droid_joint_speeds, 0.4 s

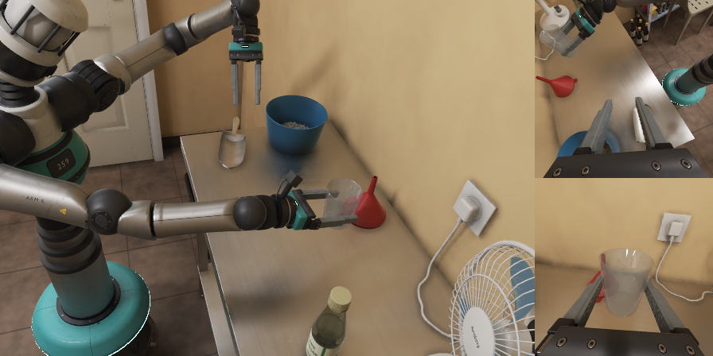R joints 70 -19 -31 28 66 -27 137, 663 231 981, 63 74 -22, 76 -65 0, 70. L joints -21 91 55 96 119 -99 130, 341 365 1072, 31 -44 -84, -90 -41 -11, 42. Torso joints 150. Camera 769 -448 1634, -30 69 -66, 89 46 8

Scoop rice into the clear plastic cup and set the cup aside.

[0.01, 0.00, 0.00, 0.00, 0.00, 0.00, 0.01, 0.20, -0.07, 0.01, 0.07, -0.01, 0.00, 0.00, 0.00, 0.48, 0.072]
